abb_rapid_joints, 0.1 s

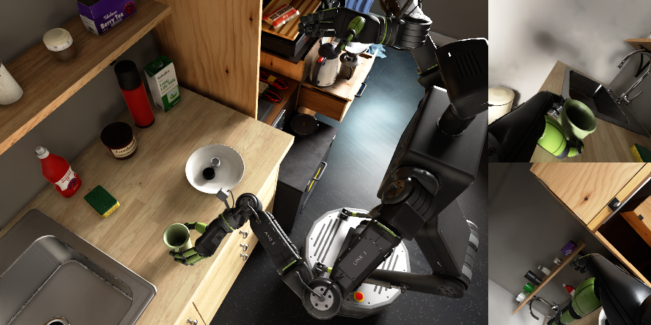R joints 125 19 -65 114 -130 81 -19, 383 100 510, 41 91 -4, 91 -41 5, 96, tips 15 -12 123, 21 106 124, 4 106 125, -13 107 122, -28 104 102. L joints 33 67 -35 105 1 -89 158, 531 555 69, 84 32 -43, 35 -94 -1, 59, tips 15 -10 125, 20 -84 125, 4 -84 125, -12 -82 121, -28 -81 109. Torso joints 379. Camera 194 767 990, 28 -48 -83, -86 -50 0
T_ROB_R: MoveAbsJ [125.0,19.0,-64.5,113.9,-130.5,81.1,-18.6], vmax, fine, tool0;
T_ROB_R: g_MoveTo 96.0;
T_ROB_R: Set_thumb [14.9,-12.0,123.1];
T_ROB_R: Set_index [21.1,105.6,124.2];
T_ROB_R: Set_middle [3.9,106.3,125.3];
T_ROB_R: Set_ring [-12.6,106.7,121.6];
T_ROB_R: Set_little [-28.1,104.3,102.2];
T_ROB_L: MoveAbsJ [32.8,67.0,-35.0,104.8,1.2,-89.2,158.0], vmax, fine, tool0;
T_ROB_L: g_MoveTo 59.3;
T_ROB_L: Set_thumb [15.2,-9.7,124.5];
T_ROB_L: Set_index [20.4,-84.2,125.5];
T_ROB_L: Set_middle [3.7,-83.8,125.3];
T_ROB_L: Set_ring [-11.9,-82.3,121.0];
T_ROB_L: Set_little [-27.7,-81.0,109.3];
Set_torso [378.7];

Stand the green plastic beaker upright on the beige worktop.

T_ROB_L: MoveAbsJ [32.8,66.9,-35.1,104.7,1.2,-89.1,158.0], vmax, fine, tool0;
T_ROB_L: g_MoveTo 63.0;
T_ROB_L: Set_thumb [15.1,-6.6,124.5];
T_ROB_L: Set_index [20.4,-87.3,125.5];
T_ROB_L: Set_middle [3.7,-86.8,125.3];
T_ROB_L: Set_ring [-12.0,-85.3,121.0];
T_ROB_L: Set_little [-27.7,-84.0,109.3];
